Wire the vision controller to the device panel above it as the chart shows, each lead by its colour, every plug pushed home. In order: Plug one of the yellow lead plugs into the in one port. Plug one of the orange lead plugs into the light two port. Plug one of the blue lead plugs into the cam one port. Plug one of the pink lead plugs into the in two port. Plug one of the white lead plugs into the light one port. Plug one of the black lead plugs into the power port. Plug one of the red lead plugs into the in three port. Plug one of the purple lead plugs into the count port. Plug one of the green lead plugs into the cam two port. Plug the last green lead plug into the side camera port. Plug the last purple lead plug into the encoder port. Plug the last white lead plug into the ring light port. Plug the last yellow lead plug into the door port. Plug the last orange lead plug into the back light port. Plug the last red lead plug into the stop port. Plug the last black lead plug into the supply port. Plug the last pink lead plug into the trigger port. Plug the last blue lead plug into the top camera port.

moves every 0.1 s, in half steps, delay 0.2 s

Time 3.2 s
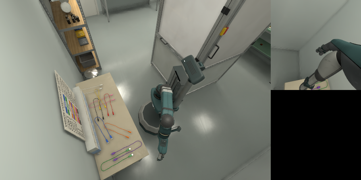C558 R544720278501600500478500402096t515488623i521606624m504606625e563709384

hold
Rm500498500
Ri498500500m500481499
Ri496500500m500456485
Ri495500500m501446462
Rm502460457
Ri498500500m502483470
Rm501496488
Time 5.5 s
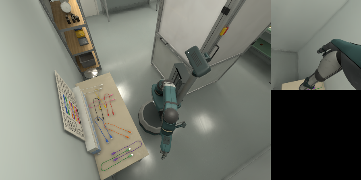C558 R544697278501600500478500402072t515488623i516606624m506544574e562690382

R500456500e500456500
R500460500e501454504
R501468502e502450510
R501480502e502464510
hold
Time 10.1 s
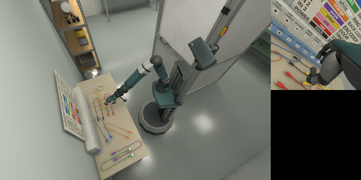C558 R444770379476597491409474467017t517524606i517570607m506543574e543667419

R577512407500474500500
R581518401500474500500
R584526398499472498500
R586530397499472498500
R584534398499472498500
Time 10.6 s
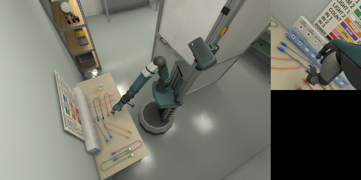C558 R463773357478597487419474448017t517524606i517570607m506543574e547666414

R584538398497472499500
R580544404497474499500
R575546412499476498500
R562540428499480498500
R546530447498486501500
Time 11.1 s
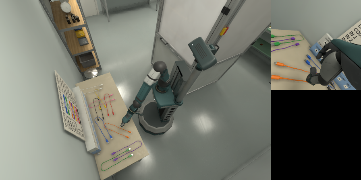C558 R484783332482597482434475430017t517524606i517570607m506543574e546670402

R527516470
hold
R505500496
hold
R502500499500500500500
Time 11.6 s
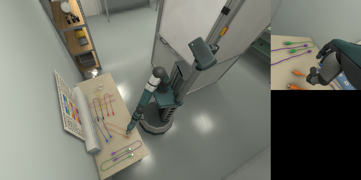C558 R491788323484597480440474425017t517524606i517570607m506543574e545673397

hold
R500500500 B500500498
B500500492
B500500483
B500500474
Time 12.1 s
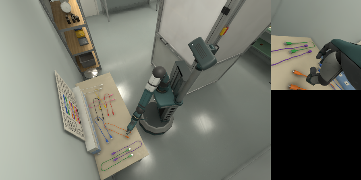C558 R491789324484597480439474425017t517524606i517570607m506543574e545673397

R499500503 B500500466
B500500458
B500500450
B500500443
R498500501 B500500437
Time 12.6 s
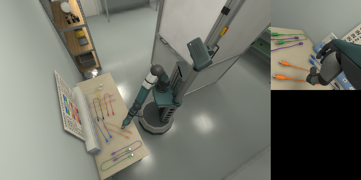C558 R477789338481597482430474434017t517524606i517570607m506543574e541673403

B500500432
B500500427
B500500423
B500500420
B500500417
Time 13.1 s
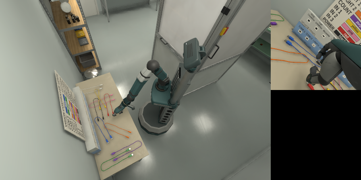C558 R456789370477597488415474454017t517524606i517570607m506543574e534673416

B500500417
R501500502 B500500417
B500500418
B500500420
B500500422
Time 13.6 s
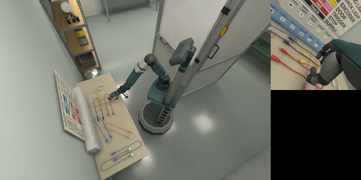C558 R443789413474597495405474482017t517524606i517570607m506543574e532673433

B500500426
B500500431
B500500436
B500500443
R500498500 B500500450
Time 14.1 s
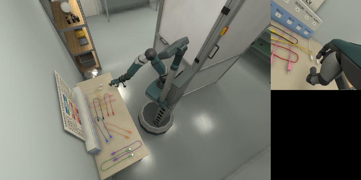C558 R443789453474597502404474509017t517524606i517570607m506543574e534673448

B500500457
B500500465
R500500500 B500500473
B500500482
R499500498 B500500491
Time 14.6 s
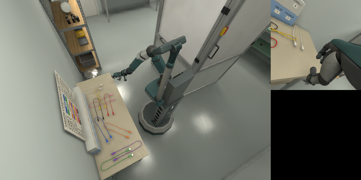C558 R447788474475597506406474523017t517524606i517570607m506543574e537673456

B503500499
B510500507
B521500514
R499502503 B531501520
B541501525
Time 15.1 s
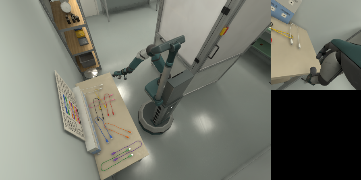C558 R445788477475596506406474523017t517524606i517570607m506543574e535673459

B549501529
R500500500 B556502534
B561502538
R499500498 B565502539
B568503541
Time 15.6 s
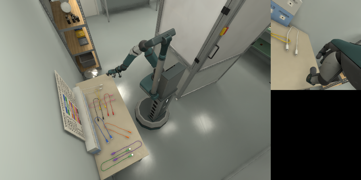C558 R425788482474597503404474512017t517524606i517570607m506543574e516673475

B568503542
B567503539
B565502538
B561502536
B554502533
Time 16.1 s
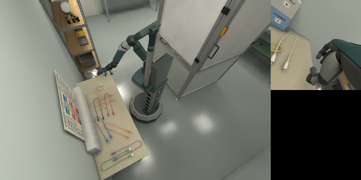C558 R398789486474597499403474497017t517524606i517570607m506543574e489673493

B547502529
B538501522
B528501515
R503498501 B519501510
B508500505
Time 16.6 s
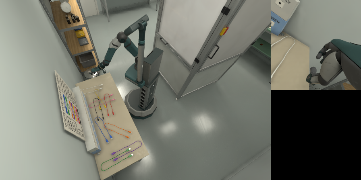C558 R380789486474597496404474487017t517524606i517570607m506543574e471673502

R500500500
hold
hold
hold
hold
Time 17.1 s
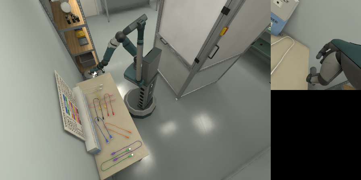C558 R379789486474597496404474487017t517524606i517570607m506543574e469673503

hold
R496500478496498500500 B500500500
R490502454493498499500
R486504428488496498500
R484504405484496498500
